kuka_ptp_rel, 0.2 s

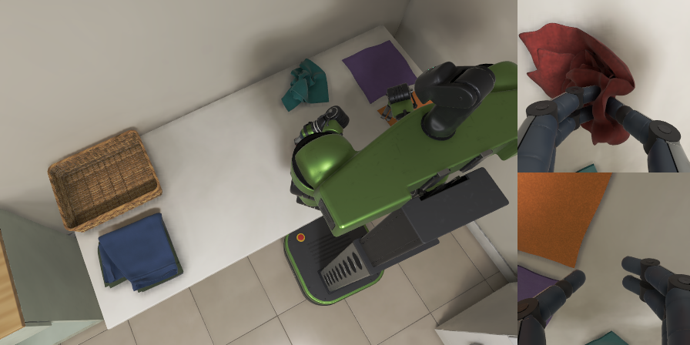R joints 15 -16 117 -26 -71 -138, 388 -351 141, 0 0 -100, -57 82 0, 39, tips 0 -28 145, 12 27 147, -12 27 147. L joints -43 7 81 -48 -111 -68, 422 42 85, 7 20 -98, 22 95 22, 1, tips 0 7 144, 12 -11 146, -12 -13 145. Torso joints 764. Base. Camera -159 455 1560, 34 -12 -93, -40 -92 -3

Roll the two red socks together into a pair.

R: GRIP(39.0)
L: PTP_REL {A1 -3.18, A2 1.47, A3 -3.12, A4 -2.60, A5 -0.69, A6 1.28}
L: GRIP(0.0)
